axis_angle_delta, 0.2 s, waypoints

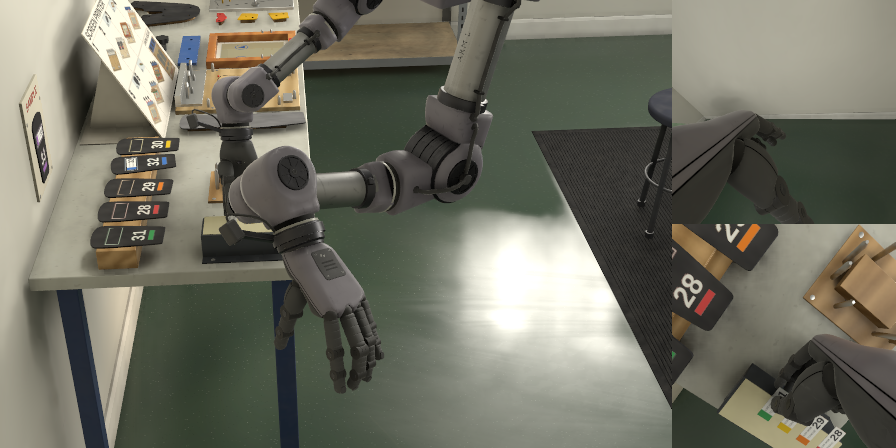R 209 -312 52, 44 74 -50, -26 -43 -86, 9, tips 15 35 124, 21 59 125, 5 58 125, -11 40 66, -27 38 60. L 463 378 258, 19 7 -98, 18 -98 -4, 96, tips 15 12 123, 26 -105 124, 5 -106 125, -16 -106 122, -40 -102 103. Base. Camera 980 1209 1040, -47 -71 -52, -83 56 -1

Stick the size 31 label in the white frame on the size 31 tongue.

right position: -0.1 -0.1 0.1; rotation: -0.36 0.90 -0.24 0.1; gripper: 0.2; thumb: 0.0 0.4 0.0; index: 0.0 -0.5 0.0; middle: 0.0 -0.5 0.0; ring: 0.0 0.0 0.1; little: 0.0 0.0 0.0
left position: 0.0 0.0 0.0
base: 0.0 0.0 0.0
